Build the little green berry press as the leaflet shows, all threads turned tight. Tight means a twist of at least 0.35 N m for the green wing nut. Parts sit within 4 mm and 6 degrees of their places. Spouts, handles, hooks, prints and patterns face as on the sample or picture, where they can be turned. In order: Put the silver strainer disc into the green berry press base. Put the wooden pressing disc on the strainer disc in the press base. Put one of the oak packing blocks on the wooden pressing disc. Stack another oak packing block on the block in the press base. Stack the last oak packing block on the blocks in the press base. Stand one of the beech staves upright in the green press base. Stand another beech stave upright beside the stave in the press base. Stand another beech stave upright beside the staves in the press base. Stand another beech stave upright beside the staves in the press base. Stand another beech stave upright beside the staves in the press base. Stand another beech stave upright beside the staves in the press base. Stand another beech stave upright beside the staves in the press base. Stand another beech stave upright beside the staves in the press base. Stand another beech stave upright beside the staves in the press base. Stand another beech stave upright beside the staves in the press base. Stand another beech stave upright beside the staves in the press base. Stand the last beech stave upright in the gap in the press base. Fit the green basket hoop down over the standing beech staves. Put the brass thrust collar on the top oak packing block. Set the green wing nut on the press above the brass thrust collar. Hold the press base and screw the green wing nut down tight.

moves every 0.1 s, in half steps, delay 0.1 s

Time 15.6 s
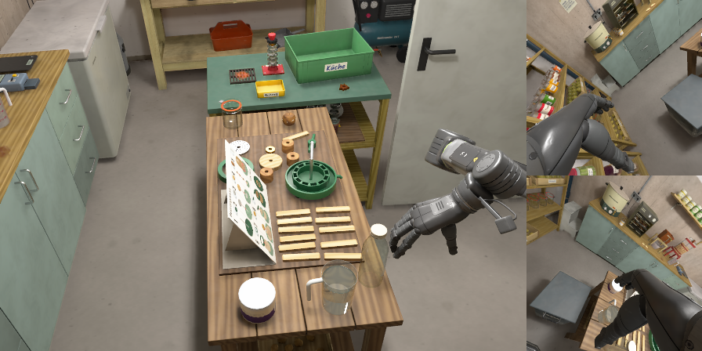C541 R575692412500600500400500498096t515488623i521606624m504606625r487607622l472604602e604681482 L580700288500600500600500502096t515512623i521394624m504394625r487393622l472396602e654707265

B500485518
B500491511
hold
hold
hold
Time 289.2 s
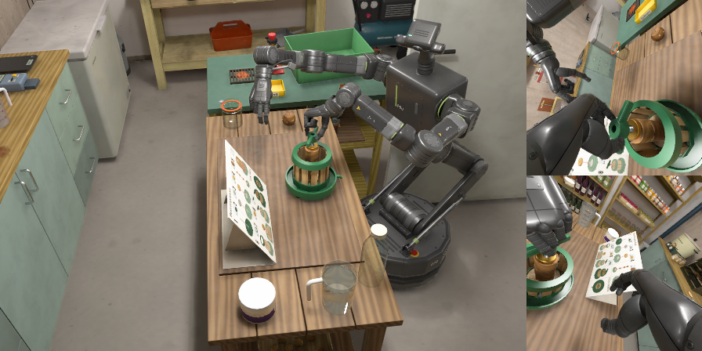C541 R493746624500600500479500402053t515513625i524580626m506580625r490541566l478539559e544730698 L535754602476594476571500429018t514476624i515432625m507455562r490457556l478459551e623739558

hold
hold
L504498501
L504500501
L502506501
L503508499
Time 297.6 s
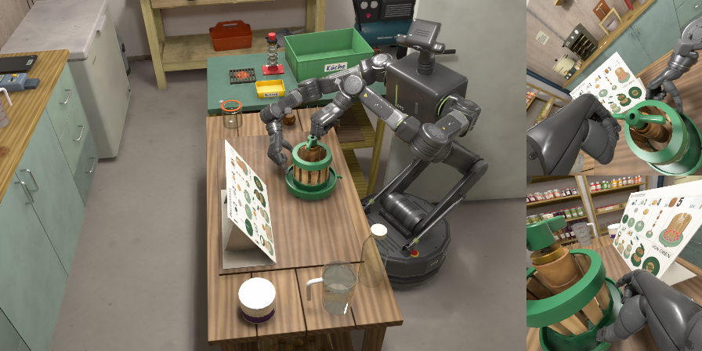C541 R517796612561571465450500413059t515496624i515597626m506544574r490540566l479539560e544774713 L541752593494599490595508530000t521456580i518453624m506457575r490459567l478461560e625732557

R510522495 L508502488510460501500
R505520498 L506512489508470501500e497498503
R504518499e501504498 L501522490504480499500
R502516501 L497528490502490501500
R502510501 L496524494502496501500
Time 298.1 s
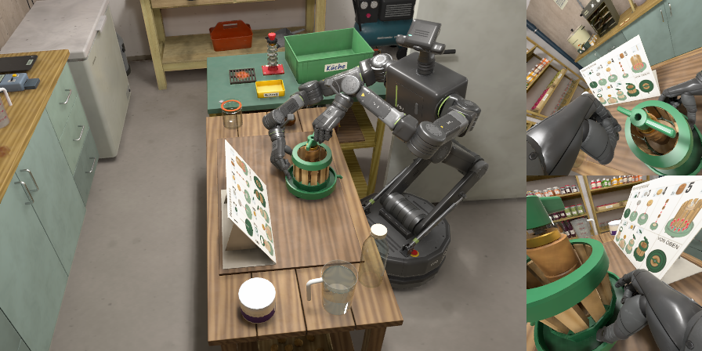C541 R519802610561571465450500413059t515496624i515597626m506544574r490540566l479539560e544777713 L542754591496600496583505556000t521456580i518453624m506457575r490459567l478461560e623732559

R504512501 L483518494
R504510501 L465506492
R501508503t497499500 L442500503
R501506503 L427498521
L429498549i499499500
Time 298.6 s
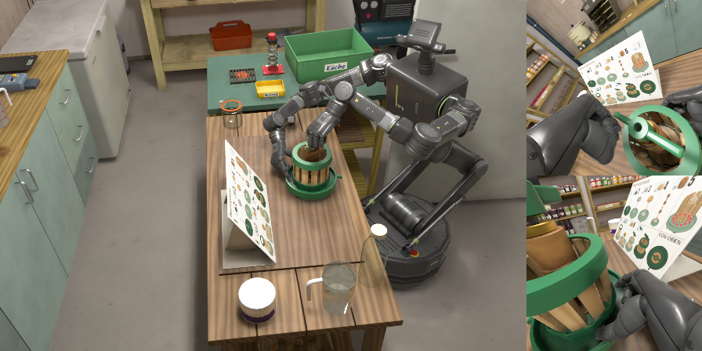C541 R519805610561571465450500413058t518497625i515597626m506544574r490540566l479539560e545778713 L535758589496600497582505557000t521456580i518453624m506457575r490459567l478461560e620734562

Rt495498500m500500501 L445498572
Rt494498499 L478498586i499498501
L511496589
Rt496500500i500498500 L546496574e497492508
Rt497507501i500491501m500500498r500500498l500500498 L571498557e512492485
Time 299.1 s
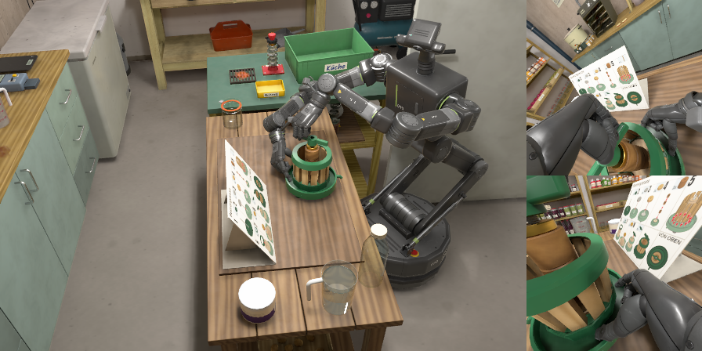C541 R519805610561571464450500414058t518497625i515597626m506543574r490540566l479539560e545778713 L525758606496600497582505557000t521456580i517451625m506457575r490459567l478461560e609733576

Rt498512501i500487501m500500497r500500497l501500497 L586498522i500501500e526496463
Rt498508501i500492501 L590498492e542484449
Rt498503500i499498501m500500497r500500497l501501497 L579498456e557482435
Rt497499500i499500500m500500497r500500497 L561500430i500504499e560494434
Rt497498499i499501499m500500497l500500498 L528500415e549510445
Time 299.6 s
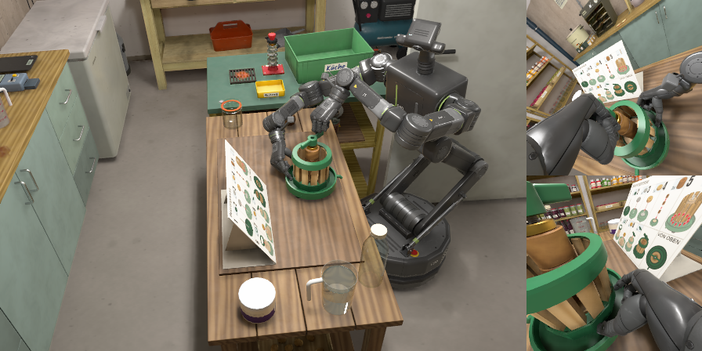C541 R519805611561571464450500414047t518505626i516589627m506543571r490540563l479540557e545778713 L543758610495600497582506557000t521456580i517450625m506457575r490459567l478461560e617729567

Rt498497499i499502499m500500497r500501498l500500498 L496498409i500502499e538512460
Rt498496499i499503499m500500499r500501499l500500499 L462498421
R502504501t498495499i499506499m500500501r500501501l500500501 L436500441i500499500
Rt498495499m500500502l500500502 L418500473i500499501
Ri499505500m500500503r500500502 L414500503
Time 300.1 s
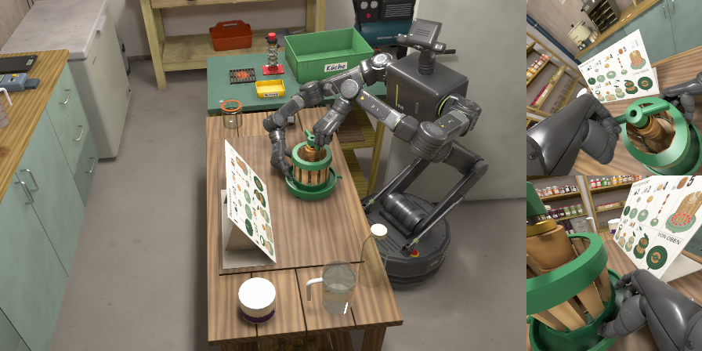C541 R519805610561571464450500414049t517503625i516591626m506544568r490541560l479540555e545778713 L540758591496600497582505557000t521456580i518456623m506457575r490459567l478461560e623732559

Rt498496500r500500502l500500502 L437500516
Rm500500502 L470500513i499497501
Rr500500502 Li499496501
Rm500500502
Rt497503500i499496500m501500500r499500500 Li499498501
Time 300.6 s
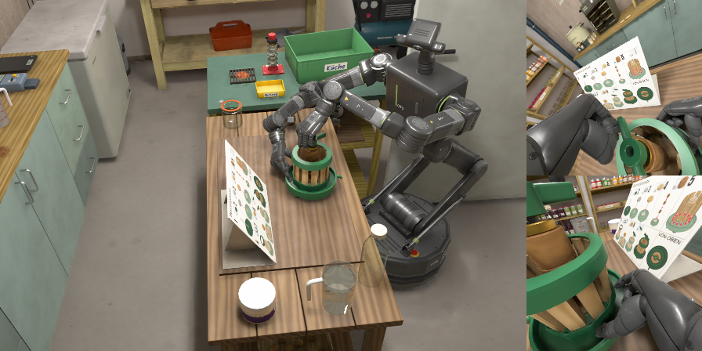C541 R519805610561571464450500413054t518500626i516594626m506543571r490541563l478540557e545778713 L528759592496600497582505557000t521456580i518454624m506457575r490459567l478461560e616732567

Rt498507500i500491500m500500498r499500497l501500498 L497498509i500499501
Rt498510500i500489501m500500497 L480498538i500502500
Rt498506500i499494500m500500497r500500497l501501498 L473498569i500501500e465490551
Rt498501500i499500500m500500497r500500497l500500498 L487498589e467486552
Rt498501500i499499500m500500497l500500498 L518496587i500501500
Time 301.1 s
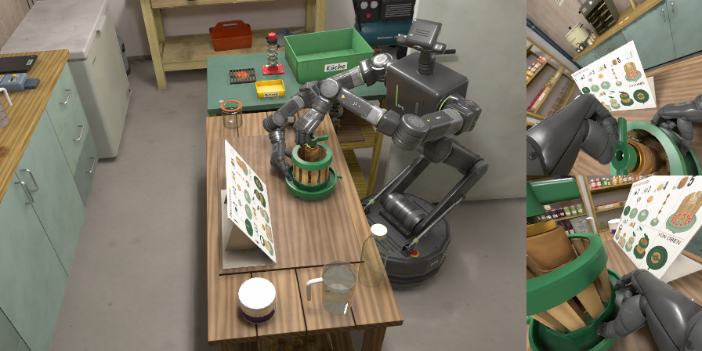C541 R519805610561571464450500413047t517504625i516589627m506543569r490541561l479540555e545778713 L525759598496600497582505557000t521456580i517451625m506457575r490459567l478461560e612731572

Rt498497500i499504500m500501498r500501498 L551496571
Rt497496500m500501500r500501500 L574498548
Rt497498499i498501499m500500502r500500501l501500501 L590498515i500503499
Rt497495499i498504499m500499503r500500503l501500502 L588498485
Ri499504499m500499503l500499503 L575500450i501504499e549502439
